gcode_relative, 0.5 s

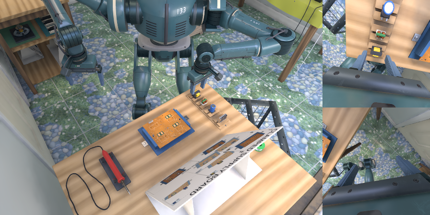R 396 -312 196, 0 0 -100, 0 -100 0, 110. L 305 150 64, 0 0 -100, 59 -81 0, 52. Base. Camera 1014 -29 852, -60 1 -80, 0 100 1

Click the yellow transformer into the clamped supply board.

T2 G91 G1 X-0.1 Y-0.1 Z-6.3
